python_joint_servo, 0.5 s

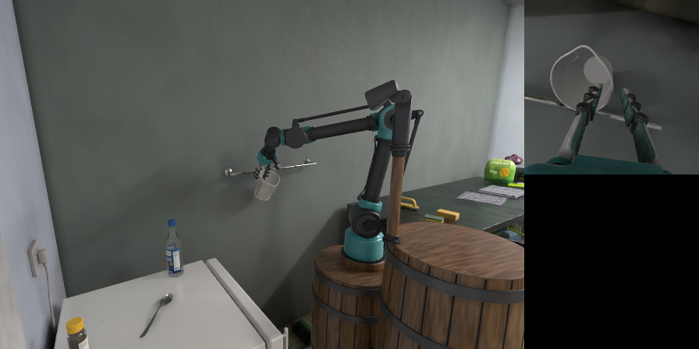R joints -58 -10 101 -30 71 54, 573 316 293, 58 3 -82, -14 99 -6, 36. Camera -711 787 590, 92 -34 -20, -35 -94 -2
arm.servo_j([-1.016, -0.180, 1.757, -0.525, 1.232, 0.949])
arm.gripper.move(0.036)

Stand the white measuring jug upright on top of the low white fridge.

arm.servo_j([-0.977, -0.139, 1.834, -0.513, 1.212, 0.913])
